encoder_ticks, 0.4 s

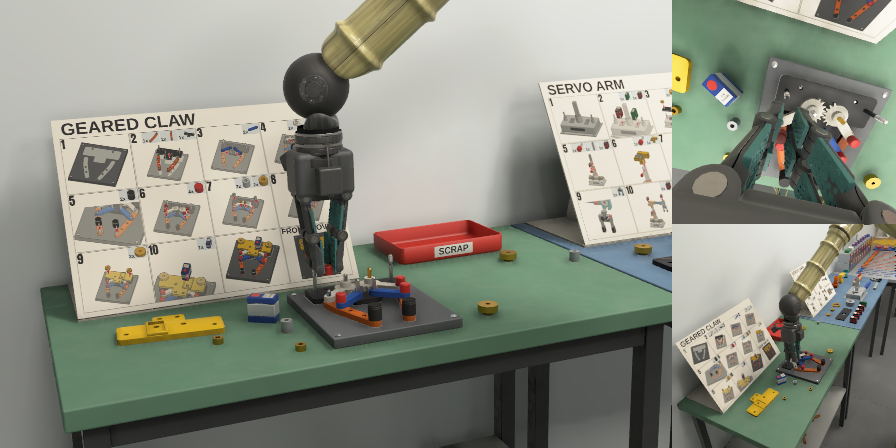R joints 122 6 27 83 -35 -49 68, 849 -52 843, 0 0 -100, -54 -84 0, 13. Torso joints 569. Base. Camera 55 869 1188, 62 -74 -24, -77 -63 -4
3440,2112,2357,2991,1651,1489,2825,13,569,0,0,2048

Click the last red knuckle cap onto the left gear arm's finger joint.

3427,2109,2352,2990,1647,1505,2826,0,569,0,0,2048
